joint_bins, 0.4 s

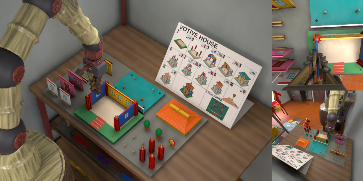R joints -12 19 39 94 0 29 15, 539 110 100, -1 0 -100, -6 -100 0, 3. Torso joints 254. Base. Camera -306 -777 1461, 52 41 -75, 62 -78 0

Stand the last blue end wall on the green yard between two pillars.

128 130 129 127 128 126 128 0 128 128 128 128
